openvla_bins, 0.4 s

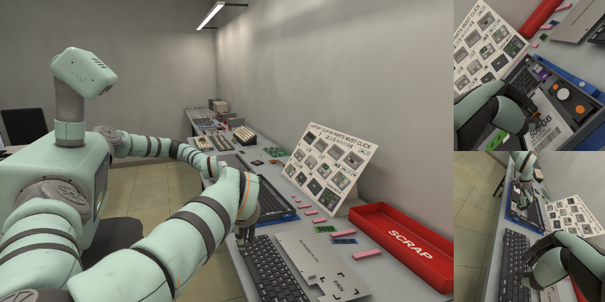R 39 204 552, 3 95 32, 34 -32 89, 20, tips 13 23 104, 17 56 105, 3 55 105. L 51 214 929, 7 94 33, -97 14 -21, 9, tips 12 -29 104, 17 -51 105, 2 -50 105. Base. Camera 534, -3 -95 -32

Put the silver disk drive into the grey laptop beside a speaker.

128 130 130 125 120 124 62 128 128 128 128 128 128 128 128 128 128 122 126 128 128 128 54 129 129 128 128 128 128 129 128 128 128 128 128
